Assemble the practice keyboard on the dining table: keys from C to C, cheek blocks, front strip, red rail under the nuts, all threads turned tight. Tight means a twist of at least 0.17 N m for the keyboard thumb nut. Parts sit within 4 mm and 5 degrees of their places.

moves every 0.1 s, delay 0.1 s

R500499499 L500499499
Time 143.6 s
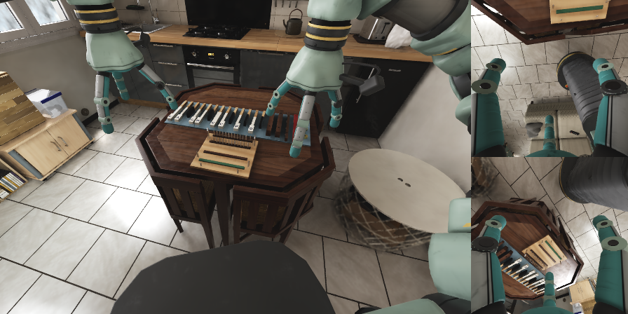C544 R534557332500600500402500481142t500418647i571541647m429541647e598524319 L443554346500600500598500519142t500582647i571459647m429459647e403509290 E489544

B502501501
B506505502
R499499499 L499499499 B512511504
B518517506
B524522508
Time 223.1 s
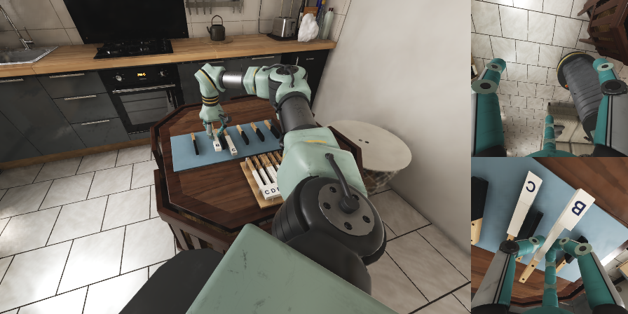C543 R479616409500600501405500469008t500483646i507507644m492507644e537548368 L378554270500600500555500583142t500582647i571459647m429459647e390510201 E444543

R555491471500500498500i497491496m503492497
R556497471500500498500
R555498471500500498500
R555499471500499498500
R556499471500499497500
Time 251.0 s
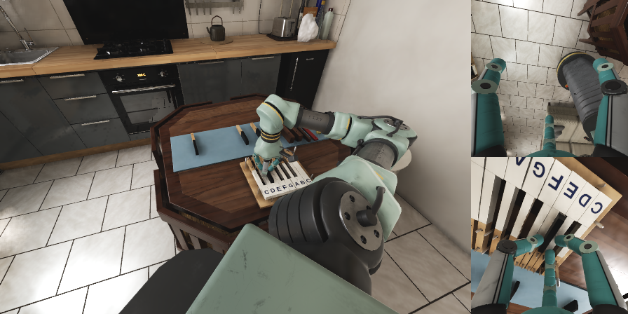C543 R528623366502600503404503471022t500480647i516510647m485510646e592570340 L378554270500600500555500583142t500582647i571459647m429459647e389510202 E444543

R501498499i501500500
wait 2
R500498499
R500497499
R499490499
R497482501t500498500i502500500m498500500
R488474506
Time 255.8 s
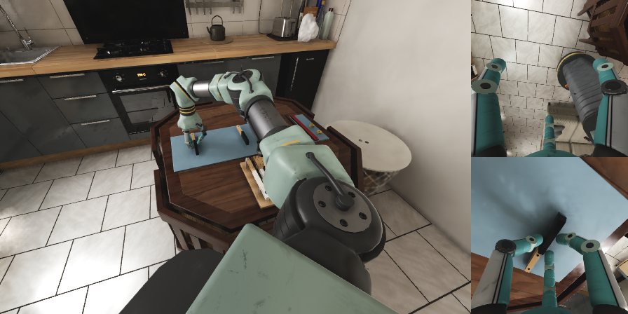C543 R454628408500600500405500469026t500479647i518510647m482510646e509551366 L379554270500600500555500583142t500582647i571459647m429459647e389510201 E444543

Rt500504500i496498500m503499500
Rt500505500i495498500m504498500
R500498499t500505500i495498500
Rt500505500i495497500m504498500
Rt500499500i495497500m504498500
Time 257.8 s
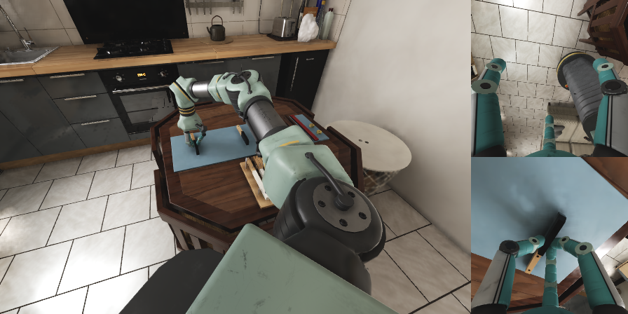C543 R454628409501600500405500468006t500483646i508506644m496506645e509552366 L379554270500600500555500583142t500582647i571459647m429459647e389510201 E444543

R501496498
R501492498
R501486498
R502479497
R508466493
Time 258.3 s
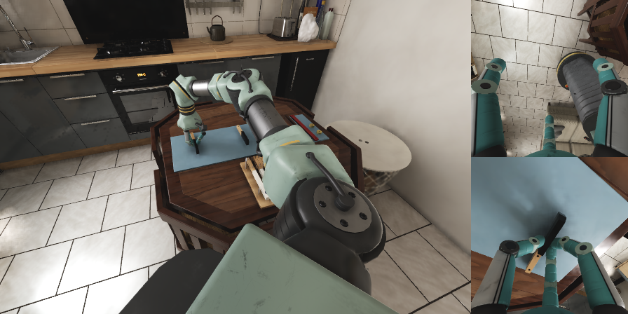C543 R454626409500600500405500468006t500483646i508506644m496506646e509550366 L378554270500600500555500583142t500582647i571459647m429459647e389510201 E444543

R516456487
R530456479500501500500
R541466471
R549481466500501500500
R552491464500501499500
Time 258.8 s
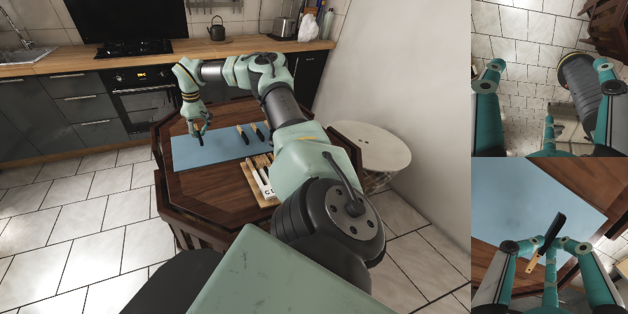C543 R463610402500600500405500469006t500483646i508506644m496506646e525541367 L379554270500600500555500583142t500582647i571459647m429459647e390510201 E444543

R553497464
R552498463500501499500e557507490
R552499463e558516487
R552499463500501499500e555524485
R553499463e553529482
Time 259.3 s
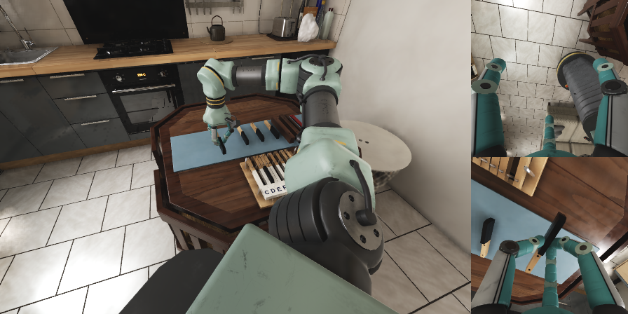C543 R487608387501600501405501470006t500483646i508506644m496506646e554543364 L378554270500600500555500583142t500582647i571459647m429459647e389510201 E444543

R553498464500501499500e550530478
R553498463500501499500e549532474
R552500464500502499500e546534471
R546506468e537531472
R537512474m508490493
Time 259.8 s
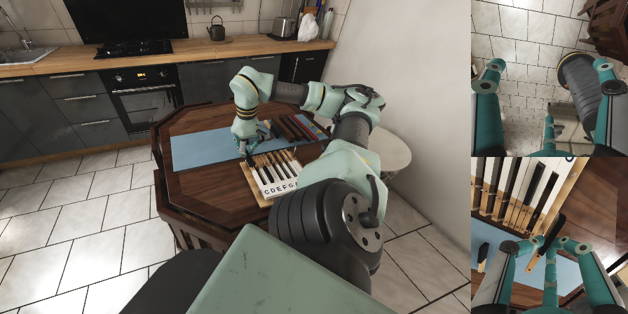C543 R511608371501600502404502472006t500483646i508506644m496506646e578558353 L378554270500600500555500583142t500582647i571459647m429459647e389510202 E444543

R524517483
R512518491
R504514497
R501508499
hold
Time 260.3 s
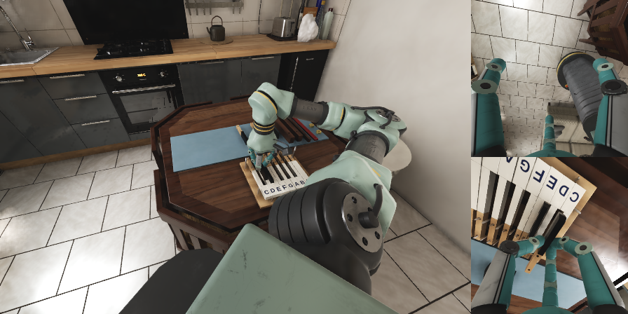C543 R521616364502600501404502472006t500483646i508505644m496505646e588567345 L378554270500600500555500583142t500582647i571459647m429459647e389510202 E444543

hold
hold
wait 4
R499499499
hold
hold
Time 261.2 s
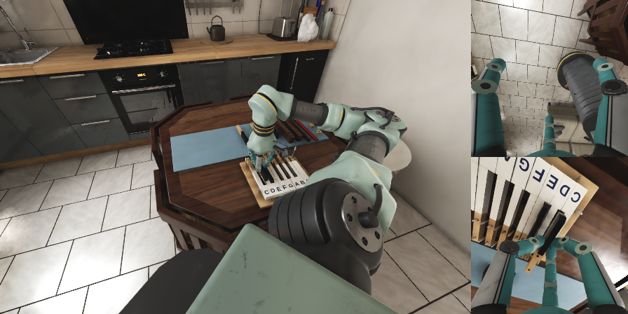C543 R521617364502600501404502472006t500483646i508505644m496505646e588567345 L378554270500600500555500583142t500582647i571459647m429459647e389510202 E444543

hold
R500499499
R500501499501499500500
R500503499
R500505498
R500506498
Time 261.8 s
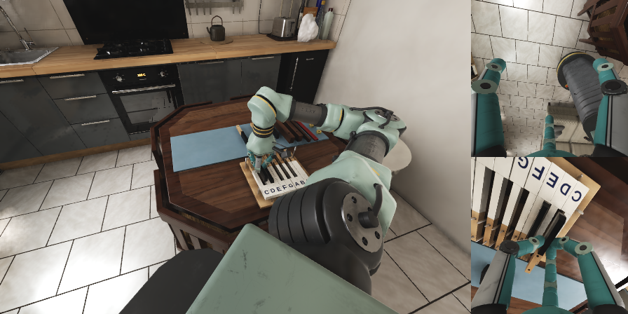C543 R521618364502600502404502472006t500483646i508505644m496505646e588567345 L378554270500600500555500583142t500582647i571459647m429459647e389510202 E444543

R500506498500501500500
R500506499
R500507499
R500507499
R500507498t500508497i494496497m506493496
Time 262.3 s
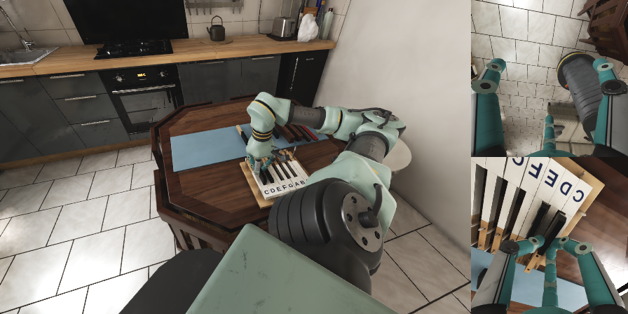C543 R521622364502600502404503473006t500483647i508505644m496505645e588567345 L378554270500600500555500583142t500582647i571459647m429459647e389510202 E444543

R500504499t500503499i498499499m502497499
Rt500499500i501500500m499500500
Rt500498500i502501500m498501500
R500499499t500497500i503502500m497502500
Rt500497500i503502500m497502500
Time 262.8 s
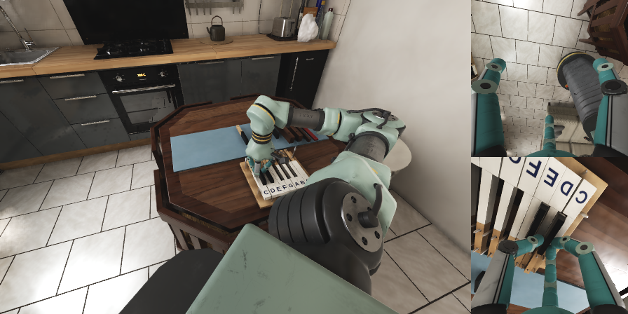C543 R521624364502600502404503473010t500480647i510506645m494506646e588567345 L378554270500600500555500583142t500582647i571459647m429459647e389510202 E444543

Rt500498499i503502500m496502500
Rt500501499i504502501m492503500
Rt500502500m492502501
Rt500502500i503501501
R500497499i503501501
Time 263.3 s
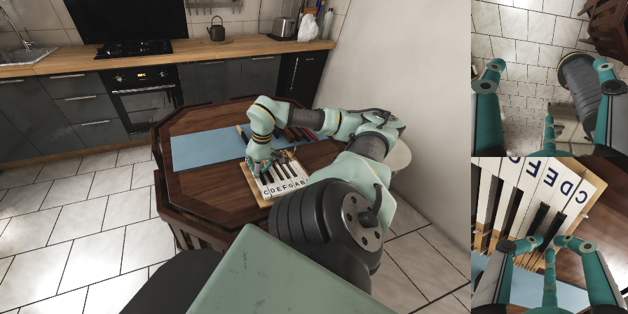C543 R521624364502600502404502473020t500480647i514509645m486509646e588567345 L378554270500600500555500583142t500582647i571459647m429459647e389510202 E444543

hold
Rm499500500
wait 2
R501491500
R500484504t500498500i502501500m498501500
R497480515
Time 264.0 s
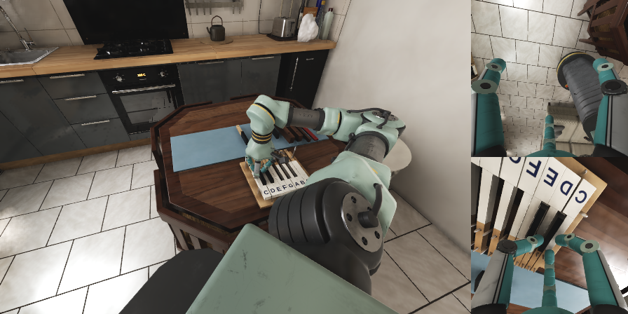C543 R521623364502600502404502472022t500480647i517510646m484509647e588567345 L378554270500600500555500583142t500582647i571459647m429459647e389510202 E444543

R494481529t500499500
R492487544
R490493554500499500500
R489497558
R489498560500499501500
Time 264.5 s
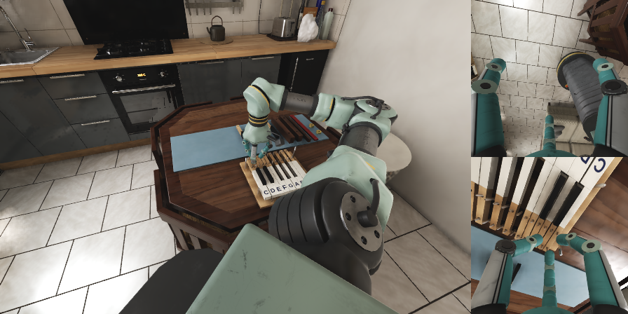C543 R518616379502600501404502472026t500479646i518511646m482510647e582561351 L378554270500600500555500583142t500582647i571459647m429459647e389510202 E444543

R489499560500499501500
R489498560500499501500
R489498560
R489498559501499501500
R490498554501499501500
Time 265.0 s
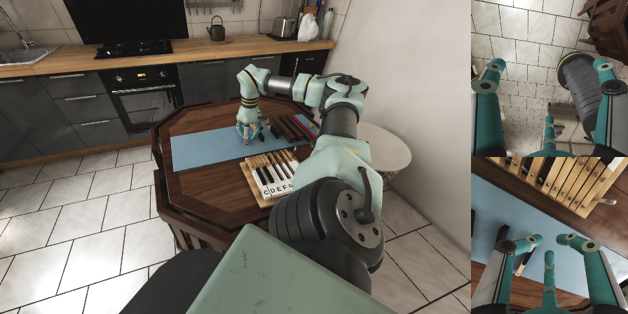C543 R512616407501600500404501470026t500479646i518511646m482510647e565551360 L378554270500600500555500583142t500582647i571459647m429459647e389510202 E444543

R492499547
R495502531501499500500
R498506517
R500506505
R501504501
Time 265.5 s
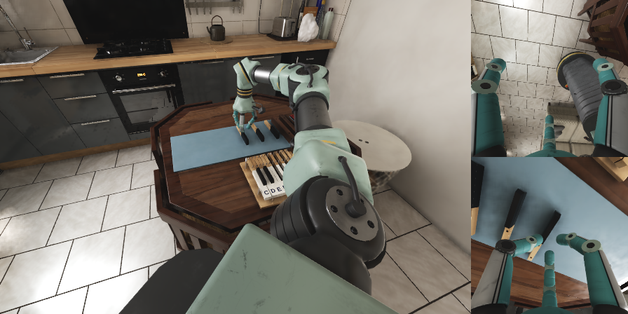C543 R509618425501600500405500469026t500479646i518511646m482510647e546548366 L378554270500600500555500583142t500582647i571459647m429459647e389510201 E444543

hold
hold
hold
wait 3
R500497497
hold
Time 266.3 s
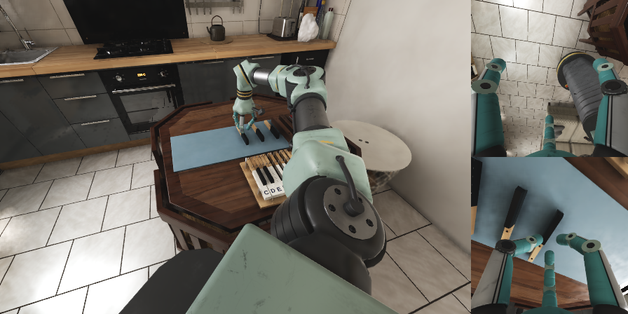C543 R509619426501600500405501469026t500479646i518511646m482510647e546549366 L378554270500600500555500583142t500582647i571459647m429459647e389510201 E444543

hold
R501498498
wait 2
R500502499
R499507499500500501500
R499514499
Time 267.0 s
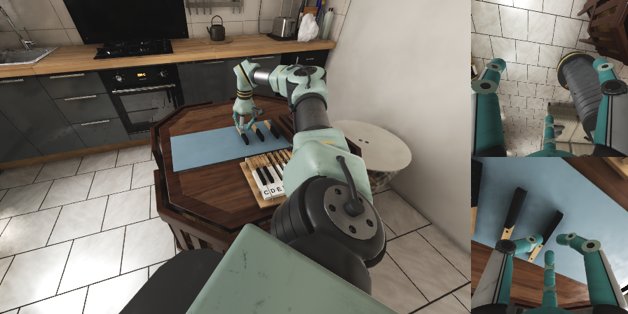C543 R509620426501600500405501469026t500479646i518511646m482510647e546549366 L378554270500600500555500583142t500582647i571459647m429459647e389510201 E444543

R499518500
R500517499
R500513499500500500500
R501506498
hold
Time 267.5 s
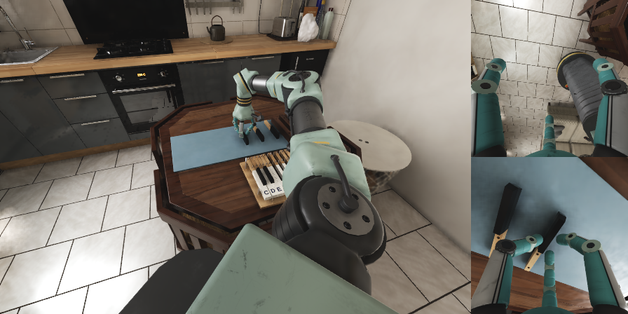C543 R508627426500600500405500469026t500479646i518511646m482510647e544552367 L378554270500600500555500583142t500582647i571459647m429459647e389510201 E444543

hold
Rt500504500i497498500m504498500
Rt500505500m505497500
Rt500505500i496498500
Rt500505500i496498500m505497500
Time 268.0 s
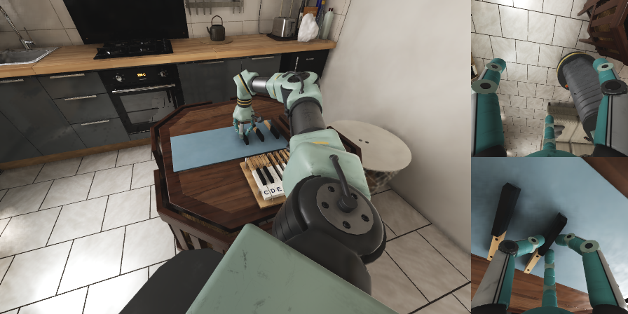C543 R508628426500600500405500469019t500483647i516509646m485509647e544552367 L378554270500600500555500583142t500582647i571459647m429459647e389510201 E444543

Rt500499500m501499500
Rt500499499i496497500
Ri496497500
Rt500501500i496497500
Rt500501500i495497500
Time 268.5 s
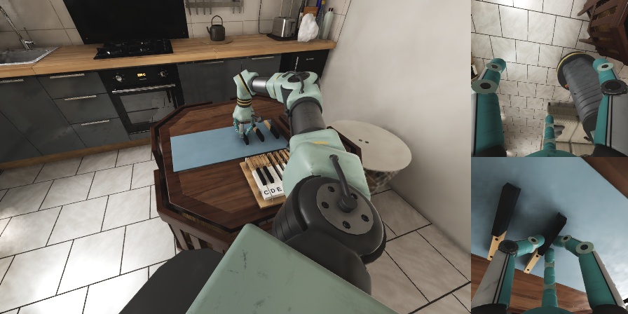C543 R508628426500600500405500469015t500482647i512507647m487508647e544552367 L378554270500600500555500583142t500582647i571459647m429459647e389510201 E444543

Rt500504499i496497498m505497498
Rt500508496i493495495m510494495
Rt500511495i490493493m513493493
Ri493493494m509494495
Ri491493494m508493495
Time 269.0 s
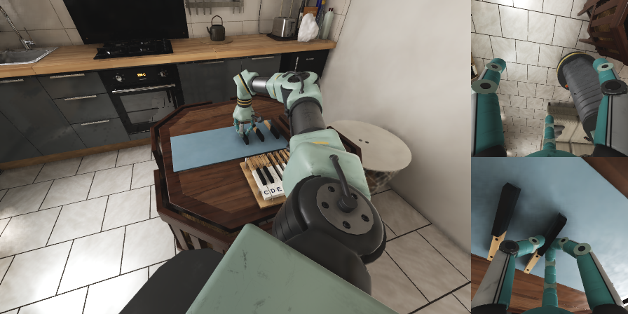C543 R509628426500600500405500469007t500483646i506506645m493506644e544552367 L378554270500600500555500583142t500582647i571459647m429459647e389510201 E444543

hold
Ri492493495
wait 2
R500496498
R500492498
R501486498
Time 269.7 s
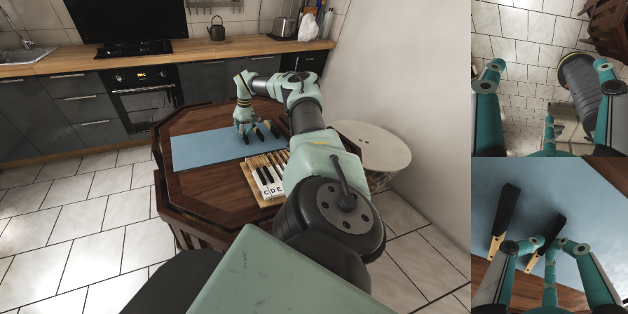C543 R508628426500600500405500469006t500483646i506506645m493506645e544552367 L378554270500600500555500583142t500582647i571459647m429459647e389510201 E444543

R502479496
R506470487e515485496
R511464476e531485491
R519469461e549499486
R525481450
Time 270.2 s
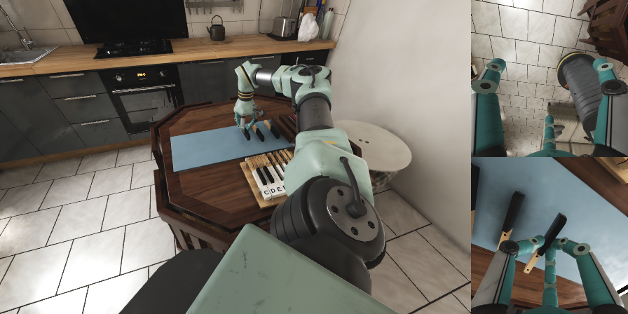C543 R510618423500600500405500469006t500483646i506506645m493506645e551547365 L378554270500600500555500583142t500582647i571459647m429459647e389510201 E444543

R530491443
R530496442500500499500
R529498441
R529499441
R529499441
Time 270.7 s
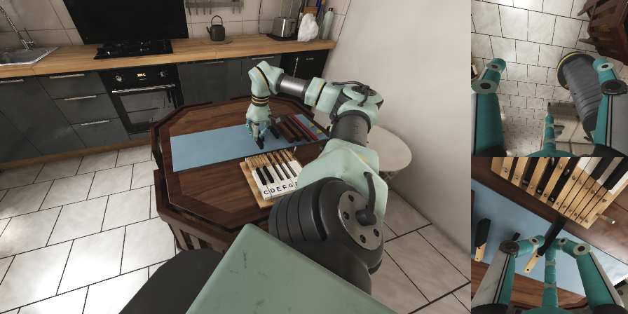C543 R522613399500600501405500469006t500483646i506506645m493506645e577557354 L378554270500600500555500583142t500582647i571459647m429459647e389510202 E444543

R530498442500501499500e536525466
R528498445
R524499451
R517503465
R510507479
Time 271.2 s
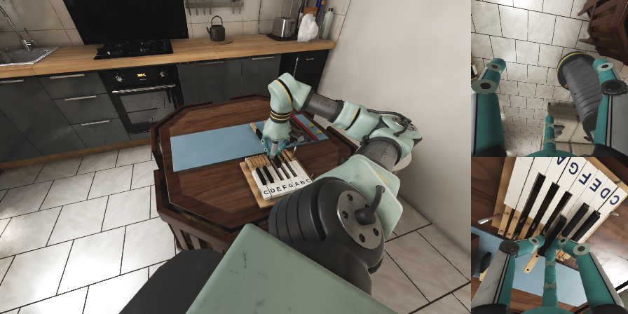C543 R535614375501600502405501470006t500483646i506506645m493506645e594568338 L378554270500600500555500583142t500582647i571459647m429459647e389510202 E444543

R504508491
R501505497
R501502499
hold
hold
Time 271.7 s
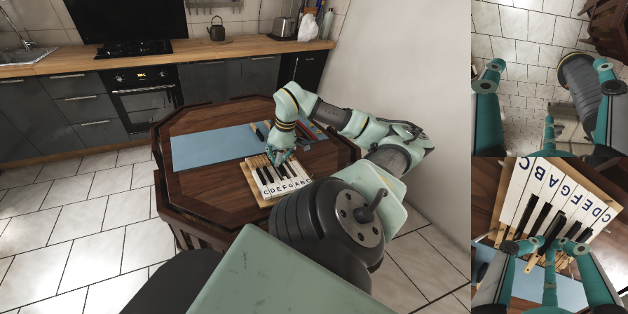C543 R538617370501600501405501470006t500483646i506506645m493506645e597570334 L378554270500600500555500583142t500582647i571459647m429459647e389510202 E444543

hold
R500498499
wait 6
R500500499
R499502498501499499500
R499504498
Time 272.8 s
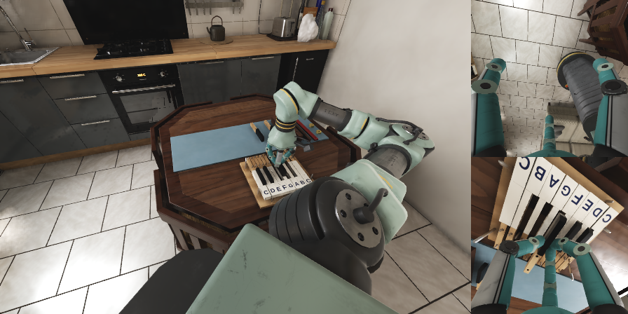C543 R538617370501600501405501470006t500483646i506506645m493506645e597570334 L378554270500600500555500583142t500582647i571459647m429459647e389510202 E444543

R500505498
R500505499500501500500
R500506499500502500500
R499507499500502500500
R500507498
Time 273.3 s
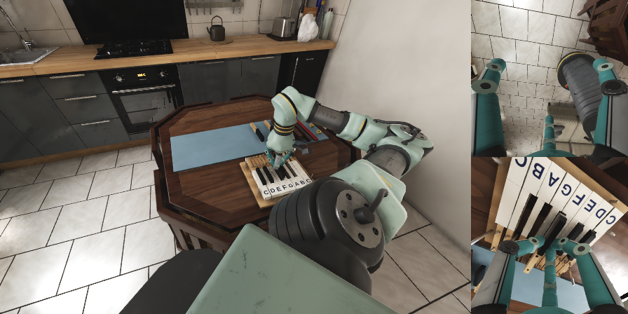C543 R538620370502600501405502470006t500483646i506506645m493506645e597571334 L378554270500600500555500583142t500582647i571459647m429459647e389510202 E444543

R500507498
R500506499t500508497i494495496m506495497
R500504499t500503499i498498499m502498499
Rt500499500i501500500m499500500
Rt500498500i502501500m498501500
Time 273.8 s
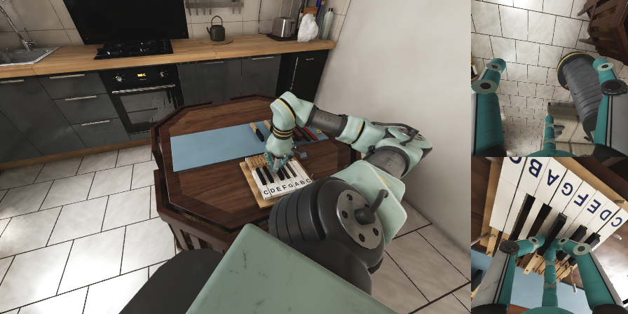C543 R537623369502600501404502471007t500482647i506506645m493506645e597572334 L378554270500600500555500583142t500582647i571459647m429459647e389510202 E444543

Rt500497500i503502500m497502500
hold
Ri506503500m495502500
Rt500502500i506502501m494502501
Ri506502501
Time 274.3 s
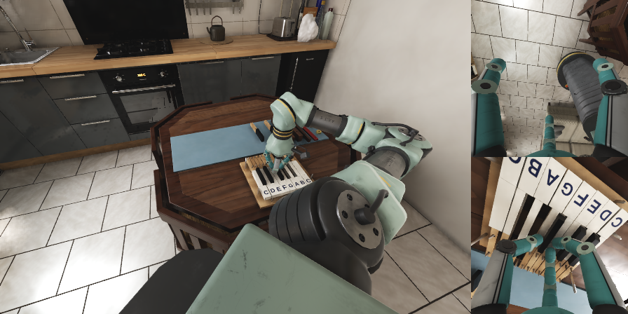C543 R537624369502600501404502471017t500479647i511508645m489508645e597572334 L378554270500600500555500583142t500582647i571459647m429459647e389510202 E444543

R500498499i504501501m496501501
R500497499
hold
Rt500499500
hold
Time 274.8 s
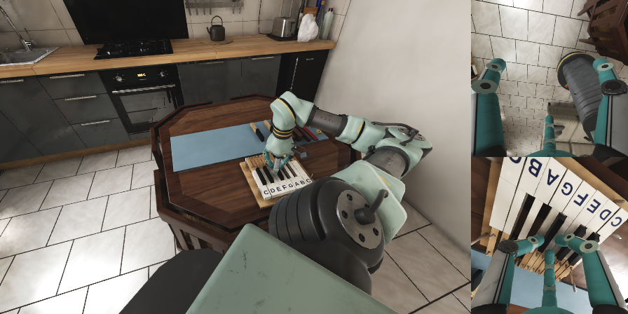C543 R537623369502600501404502471022t500480647i516510646m484509646e597572334 L378554270500600500555500583142t500582647i571459647m429459647e389510202 E444543

hold
R500491500
R499484504t500498500i502501501m498501501e496497506
R497480516
R495482529i502501500
R493487544
R492493554500499501500
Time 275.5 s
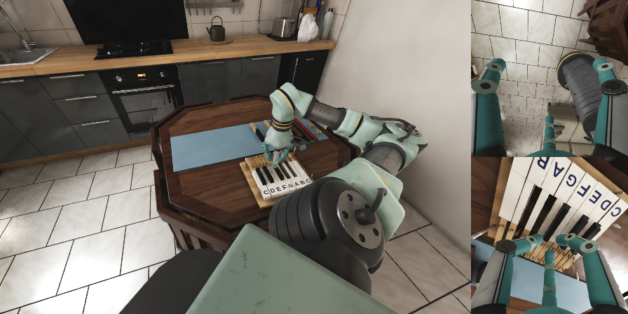C543 R536618375502600501404502471026t500478647i518511647m482510647e595569338 L378554270500600500555500583142t500582647i571459647m429459647e389510202 E444543

R490497560
R490498561
R490498560
R491498560500500501500
R490498560500499501500
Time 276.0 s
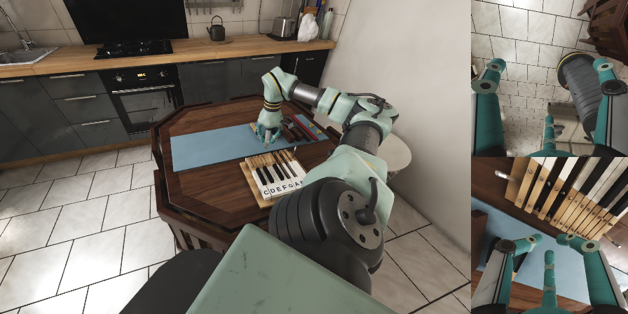C543 R532617401501600500405501470026t500478647i518511646m482510647e581560351 L378554270500600500555500583142t500582647i571459647m429459647e389510202 E444543

R491497560
R491498554
R493499547
R495503532
R497507518
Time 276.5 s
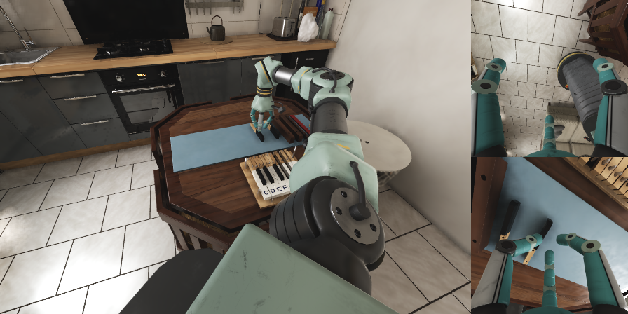C543 R527617427500600499405500469026t500478647i518511646m482510647e557550363 L378554270500600500555500583142t500582647i571459647m429459647e389510201 E444543

R500507506
R500504500
hold
hold
hold
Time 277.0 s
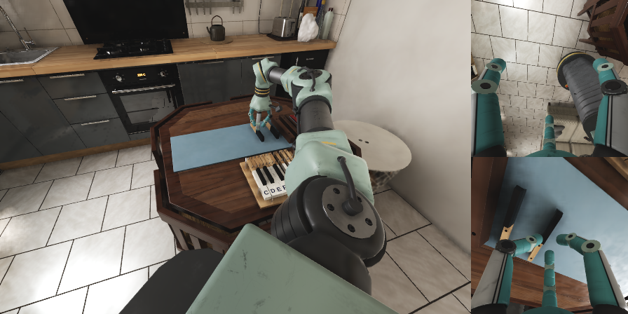C543 R526619432500600500405500469026t500478647i518511646m482510647e550550366 L378554270500600500555500583142t500582647i571459647m429459647e389510201 E444543

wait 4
R501501498
R501506498500499501500
R501513498
R500518499
R500517499
